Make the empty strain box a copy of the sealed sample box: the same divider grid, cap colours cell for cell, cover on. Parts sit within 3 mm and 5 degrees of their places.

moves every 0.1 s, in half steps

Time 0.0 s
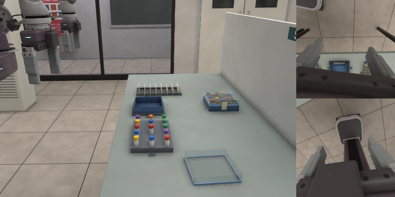C521 R429550425500600500481500402094e383445405 L411554559501600500519500598094e387447518

R499498497 L499498497
B502502501
B506507503
R500500500 B512515505
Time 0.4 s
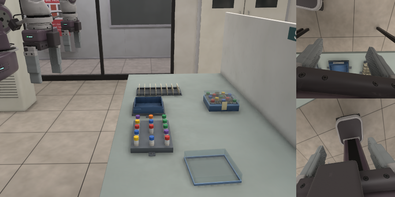C521 R430550426500600500482500402094e385445406 L412553561501600500518500598094e388447519

B518523508
B524529511
B529535514
B533541516
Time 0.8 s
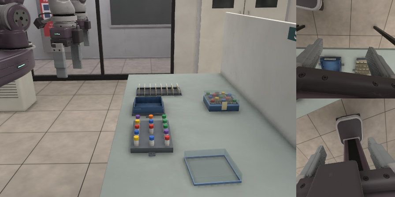C521 R442550439500600500485500401094e398445417 L420554573501600500515500599094e397447531

B537546517
B540549518
B542552520
B543554520
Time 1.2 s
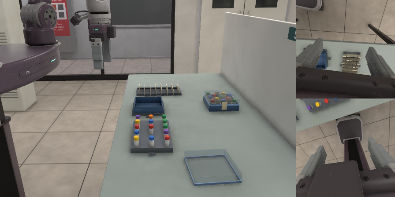C521 R463550462500600500490500400094e419445438 L433554594501600500510500600094e413447551

B543554520
B542553520
B541551520
B539548518
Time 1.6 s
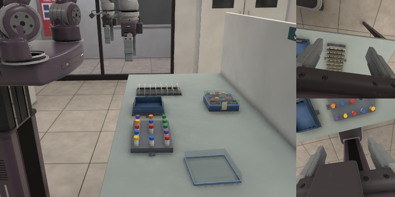C521 R486551492500600499497499400094e441445462 L447554622500600500503500600094e428447574

L495496496 B536544516
B531539515
R495498496 B527533513
B522526510
